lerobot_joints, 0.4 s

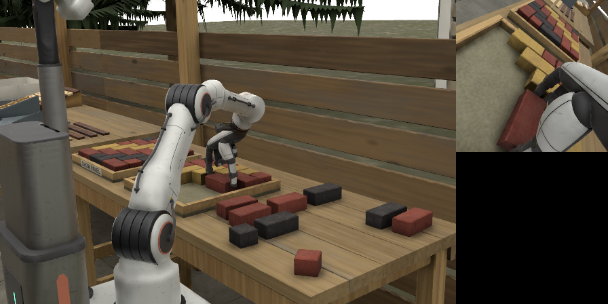R joints -30 38 68 18 70 -96, 599 465 59, 0 0 -100, -2 100 0, 77, tips 22 0 177, 21 133 178, 9 64 90, -14 61 80, -31 59 73. Torso joints 352. Base. Camera -478 -1096 630, 56 79 -25, 81 -59 -3
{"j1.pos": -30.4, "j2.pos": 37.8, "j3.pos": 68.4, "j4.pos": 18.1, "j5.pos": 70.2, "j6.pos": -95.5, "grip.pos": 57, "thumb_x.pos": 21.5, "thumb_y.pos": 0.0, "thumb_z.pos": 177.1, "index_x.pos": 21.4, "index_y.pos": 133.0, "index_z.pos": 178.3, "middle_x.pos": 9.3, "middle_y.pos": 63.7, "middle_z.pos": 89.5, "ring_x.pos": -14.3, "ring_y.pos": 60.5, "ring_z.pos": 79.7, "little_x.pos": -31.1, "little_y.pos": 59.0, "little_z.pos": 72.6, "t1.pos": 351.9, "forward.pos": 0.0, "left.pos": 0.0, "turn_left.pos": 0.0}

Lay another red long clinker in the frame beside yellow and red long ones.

{"j1.pos": -28.5, "j2.pos": 36.0, "j3.pos": 72.2, "j4.pos": 26.1, "j5.pos": 68.7, "j6.pos": -101.6, "grip.pos": 58, "thumb_x.pos": 21.5, "thumb_y.pos": -1.6, "thumb_z.pos": 177.1, "index_x.pos": 21.4, "index_y.pos": 134.1, "index_z.pos": 178.3, "middle_x.pos": 9.3, "middle_y.pos": 63.8, "middle_z.pos": 89.5, "ring_x.pos": -14.3, "ring_y.pos": 59.5, "ring_z.pos": 79.8, "little_x.pos": -30.5, "little_y.pos": 59.0, "little_z.pos": 72.7, "t1.pos": 351.9, "forward.pos": 0.0, "left.pos": -0.1, "turn_left.pos": 0.0}
